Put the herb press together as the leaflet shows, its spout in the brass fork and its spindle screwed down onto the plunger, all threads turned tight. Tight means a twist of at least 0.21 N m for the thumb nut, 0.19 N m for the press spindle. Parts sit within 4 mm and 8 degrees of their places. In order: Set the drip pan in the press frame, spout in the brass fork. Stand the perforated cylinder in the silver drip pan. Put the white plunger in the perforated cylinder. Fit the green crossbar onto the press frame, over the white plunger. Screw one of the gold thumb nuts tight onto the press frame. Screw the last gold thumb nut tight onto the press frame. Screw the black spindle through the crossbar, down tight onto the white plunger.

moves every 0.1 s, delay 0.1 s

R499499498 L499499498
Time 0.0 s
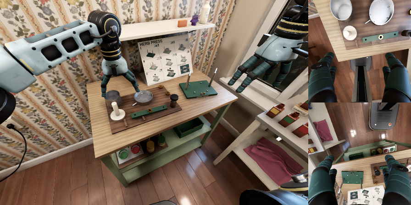C546 R578555329500600500403500477112t519434631i519566631m481566631r481434631e612513262 L465576346500600500597500523112t519566631i519434631m481434631r481566631e422532283 E487545

B502499505
B507495516
L499500500 B513490533
B520486549
B525483561
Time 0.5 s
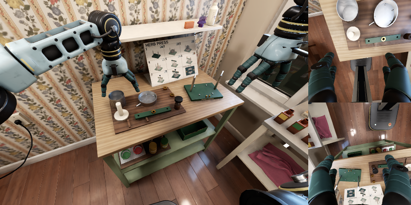C545 R576557332500600500403500476112t519434631i519566631m481566631r481434631e610516262 L463578348500600500597500524112t519566631i519434631m481434631r481566631e421535286 E487545

R499500501 B529481569
B530480573
B530481572
B528482567
B524484558
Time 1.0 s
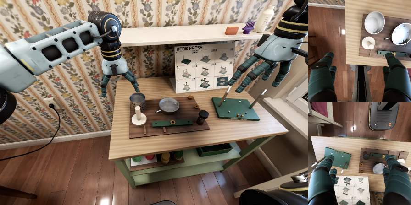C546 R575557331500600500403500474112t519434631i519566631m481566631r481434631e611515260 L463578345500600500597500526112t519566631i519434631m481434631r481566631e422534282 E487545

L499499497 B518487546
B512492530
hold
hold
hold
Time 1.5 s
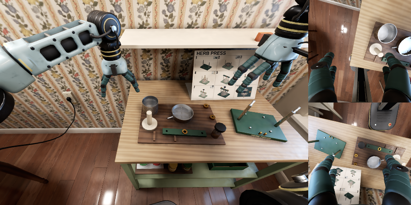C545 R574556323500600500403500478112t519434631i519566631m481566631r481434631e607515254 L462577341500600500597500522112t519566631i519434631m481434631r481566631e417534278 E487545

hold
hold
hold
hold
hold
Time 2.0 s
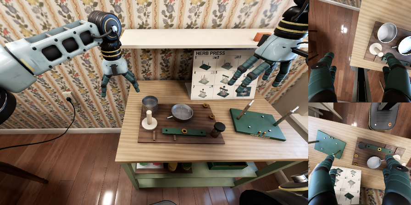C545 R574556324500600500403500478112t519434631i519566631m481566631r481434631e607515256 L462578342500600500597500522112t519566631i519434631m481434631r481566631e418534279 E487545

hold
hold
hold
E498500
E482501
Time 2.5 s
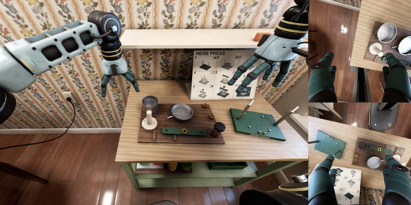C545 R574556324500600500403500478112t519434631i519566631m481566631r481434631e607515256 L462577342500600500597500522112t519566631i519434631m481434631r481566631e418534280 E487545

E452501
E417502
E389503
E375504
E380504
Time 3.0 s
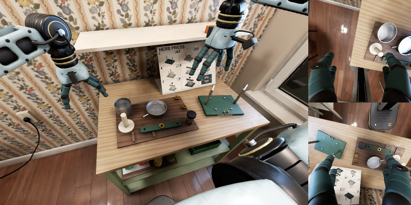C546 R554557348500600500412500453112t519434631i519566631m481566631r481434631e603515291 L440578336500600500588500547112t519566631i519434631m481434631r481566631e414534264 E468546

E403503
E438502
hold
hold
hold
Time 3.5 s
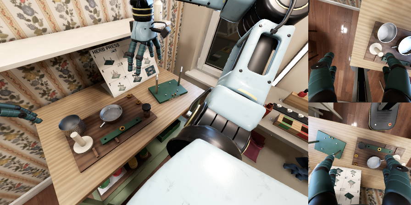C547 R492554354500600500443500418112t519434631i519566631m481566631r481434631e562513326 L397575292500600500557500582112t519566631i519434631m481434631r481566631e406532217 E444546

hold
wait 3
R503501501
R508505507499501502500
R514512516498501504500e512522509
R520523524496502506500e517538514
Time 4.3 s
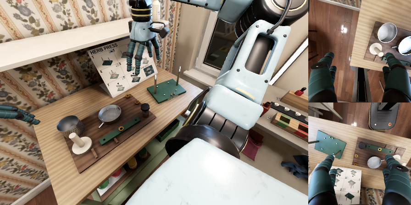C547 R492555355499600499444499417112t519434631i519566631m481566631r481434631e562513327 L396575291500600500556500583112t519566631i519434631m481434631r481566631e406532216 E444547

R521537529494500507500e517553520
R516552529492497507500e512566524
R502564524492492507500e501576528
R482573514492486505500e484582532
R459574502494479503500e465582533 Le501500501
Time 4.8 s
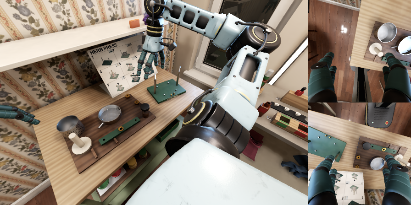C547 R496574367489599488449484416112t519434631i519566631m481566631r481434631e567539337 L396575291500600500556500583112t519566631i519434631m481434631r481566631e406532215 E444547

R439569489498472501500e445576532
R422557477503467499500e430563528
R414541469508465498500e422546522
R416525465512465497500e420528516
R425512465514468497500e425513510
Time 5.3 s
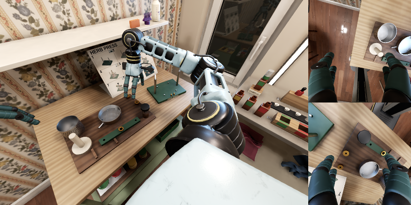C547 R470596360496599486485486402112t519434631i519566631m481566631r481434631e543563347 L396575290500600500556500583112t519566631i519434631m481434631r481566631e406532215 E444547

R439503469514474498500e438504505
R455498476512481499500e454499502
R473497485508488500500
hold
hold
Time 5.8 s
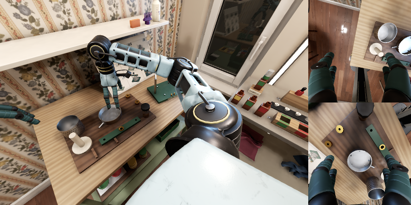C547 R454597353500600499510499400112t519434631i519566631m481566631r481434631e528563348 L396575291500600500556500583112t519566631i519434631m481434631r481566631e407531215 E444547

hold
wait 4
R501499497
hold
hold
hold
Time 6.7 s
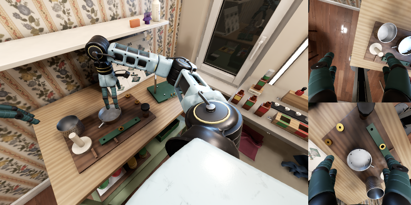C547 R453596352500600500511500401112t519434631i519566631m481566631r481434631e526563348 L396575291500600500556500583112t519566631i519434631m481434631r481566631e407531215 E444547

hold
Rt500498499i500502499m500502499r500498499
Rt500491496i500510496m500510496r500490496
Rt500481489i500520489m500520489r500480489
Rt500476484i500525484m500525484r500475484
Rt500480485i500521484m500521484r500479484
Ri500513489m500513489r500487489
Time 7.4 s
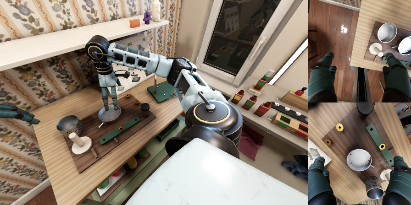C547 R453596352500600500511500401112t519414619i519585621m481585621r481415621e526563348 L396575291500600500556500583112t519566631i519434631m481434631r481566631e407531215 E444547

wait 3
Rt500496497
R495498498500499499500
R487496497500497499500e484496499
R478497497501495499500t500513508i500487508m500487508r500513508e476494498
R473502497501493500500e472496497
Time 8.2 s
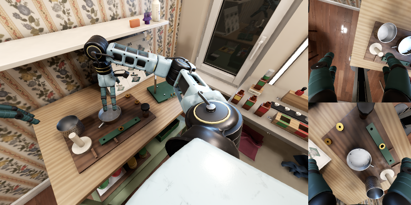C547 R452596352500600500512500401112t519406613i519592615m481592615r481408615e525563348 L396575291500600500556500583112t519566631i519434631m481434631r481566631e406531215 E444547

R474512497501491500500t500512507i500487508m500487508r500513508e475501496
R478524497500489500500t500512507i500488507m500488507r500512507e481506496
R484534498500488501500t500507504i500490505m500490505r500510505
R490540498500488501500t500503503i500496503m500496503r500504503
R494540499501490501500t500503502i500497502m500497502r500503502
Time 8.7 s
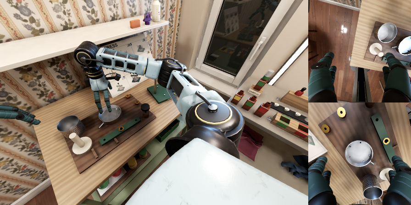C547 R442604351501600500525499403112t519425625i519574626m481574626r481426625e517565347 L396575291500600500556500583112t519566631i519434631m481434631r481566631e407532215 E444547

R498535498t500510504i500484506m500484506r500516506
R499526498t500503502i500499501m500499501r500501501
R500515498500498500500t500511505i500484506m500484506r500516506
R500506499500499500500t500502502i500501501m500501501r500499501
Rt500497499i500506498m500506498r500494498
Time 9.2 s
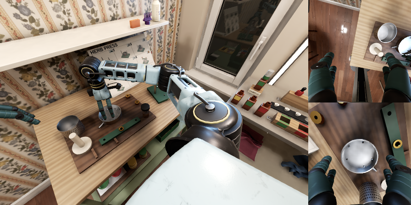C547 R441615351501600500532500405112t519430628i519567629m481567629r481433629e517568346 L396575291500600500556500583112t519566631i519434631m481434631r481566631e407531215 E444547

Rt500493497
R501499498
hold
hold
hold
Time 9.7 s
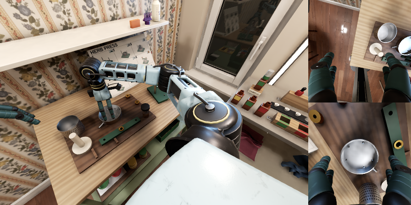C547 R441615351501600500533500406112t519427627i519572628m481572628r481428628e517568346 L396575291500600500556500583112t519566631i519434631m481434631r481566631e407531215 E444547

R499505499
R498511498500501500500
R498519498
R499523498
R500524498500501501500
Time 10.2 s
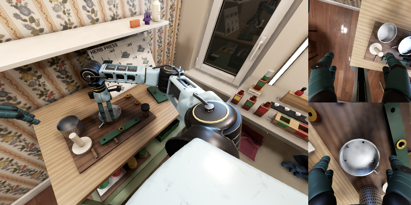C547 R440619351501600500532500405112t519427627i519573627m481573628r481427627e516569346 L396575291500600500556500583112t519566631i519434631m481434631r481566631e407531215 E444547

R500523498t500506504i500493504m500493504r500507504
R500518499t500512504i500487504m500487504r500513504
R501514499t500510503i500491503m500491503r500509503
R500508499t500506502i500490504m500490504r500510504
Rt500514504i500477505m500477505r500523505
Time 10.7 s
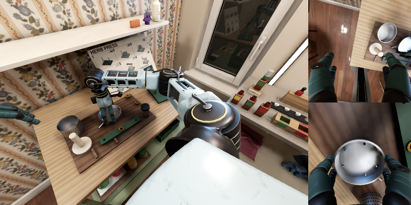C547 R440627351500600500531500405112t519436630i519565631m481565631r481435631e517572345 L396575291500600500556500583112t519566631i519434631m481434631r481566631e407531215 E444547

Rt500524506i500462505m500462505r500538505
Rt500525505i500460504m500460504r500540504
R501503499
hold
R501503499
hold
R501501499
R501493499 L500499495
R501481499 L500499489
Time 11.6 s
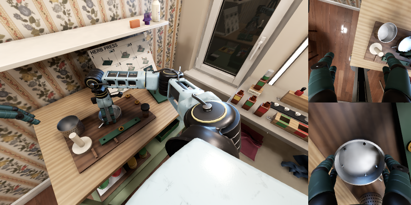C547 R440626351500600500532500405109t519437632i519563632m481562632r481437632e517572345 L396575291500600500556500583112t519566631i519434631m481434631r481566631e406532216 E444547

R502463500500498499500 L501499479
R504446500501495500500 L502499469
R508434502501492500500 L502499458
R513430506500490500500 L502500450
R520430512500489500500 L501500443
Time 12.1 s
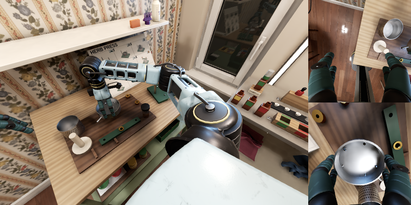C547 R441611351500600501536501407109t519438632i519562632m481562632r481437632e517567346 L397575281500600500556500583112t519566631i519434631m481434631r481566631e403531207 E444547

R527433517500488500500e514468507 L501500438
R536439522500487500500e524471506 L502500434
R543445527500486499500e530471505 L502499431
R550455532500485499500e536474504 L502499430
R555464535500484499500 L502500431
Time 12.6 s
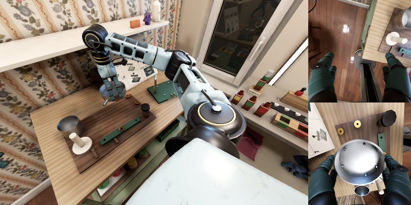C547 R455586361500600500553500415109t519438632i519562632m481562632r481437632e527555349 L397575255499600501556500583112t519566631i519434631m481434631r481566631e398533179 E444547

R558473538500484500500 L502500435
R561480539500484500500 L502500440
R562487540500484500500 L502500447
R563492541501483500500 L502500454
R563495541501483499500 L501500464
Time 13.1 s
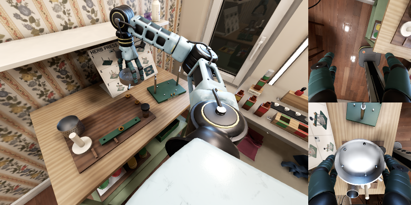C547 R477578376499600500570500429109t519438632i519562632m481562632r481437632e543551348 L397575234500600501556500583112t519566631i519434631m481434631r481566631e401537158 E444547

R563497541501483499500 L501500474
R563498541500484499500 L500500484
R563499540500484499500
R561499539501485500500
R558499536501486500500
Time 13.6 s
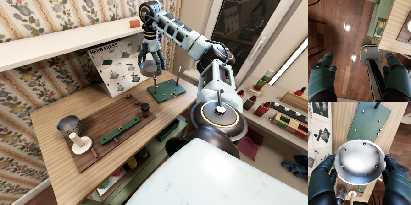C547 R499578391500600499583500444109t519438632i519562632m481562632r481437632e553550345 L397575227500600500556500583112t519566631i519434631m481434631r481566631e403539153 E444547

R551501532501488500500
R543504527501490499500
R533514521501491499500
R525525516501491499500
R519539511501491499500t498524504i501461503m501462503r501539503
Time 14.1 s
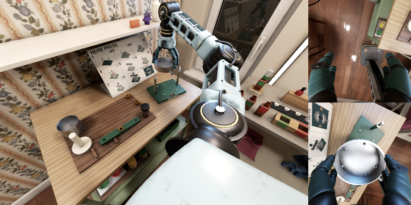C547 R516580403500600500591500458109t519438632i519562632m481562632r481437632e557550343 L397575227500600500556500583112t519566631i519434631m481434631r481566631e403539153 E444547

R514551508501491500500i501461503m501462503r501539503
R510560505501491500500i501461503m501462503r501539503
R507565502500491500500i501461503m501461503r501538503
R504563500500492500500i501461503m501461503r501538503
R502557499500494500500i501461503m501461503r501538503
